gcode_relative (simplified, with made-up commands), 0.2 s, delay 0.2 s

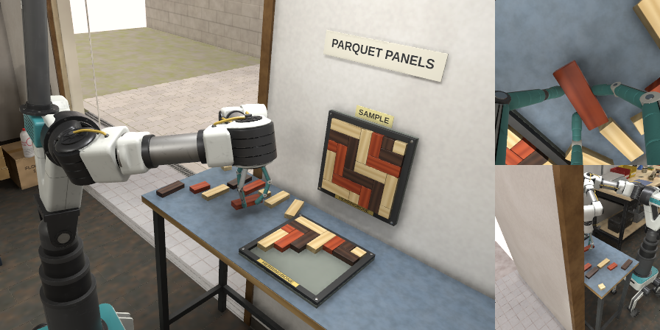R 554 -176 59, 0 0 -100, 88 47 0, 43, tips 0 -28 199, 26 15 199, -23 12 199. Base. Camera -162 -1114 797, 53 71 -46, 81 -58 5

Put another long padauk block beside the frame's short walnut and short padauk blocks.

G91 G1 X6.6 Y-50.3 Z0.3 A0.4 B0.0 C-11.5 S28.2
